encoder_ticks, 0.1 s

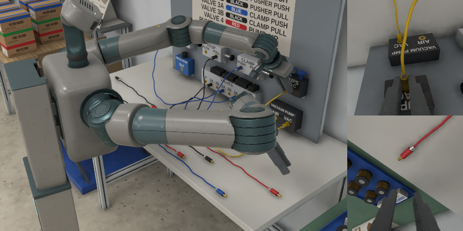R joints 115 56 -125 126 -120 85 -64, 588 -408 114, 42 -40 -82, 69 73 0, 30. L joints 103 -11 -99 54 -107 81 -101, 799 -132 223, 56 12 -82, -20 98 0, 13. Torso joints 691. Base. Camera -188 -1260 979, 35 78 -51, 90 -43 -3
3354,2683,620,3483,678,3010,1324,30,3221,1927,925,2666,828,2965,895,13,691,0,0,2048

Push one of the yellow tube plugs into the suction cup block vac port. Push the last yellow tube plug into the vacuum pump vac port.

3352,2681,620,3478,679,3008,1322,30,3216,1924,922,2646,819,2949,882,0,691,0,0,2048
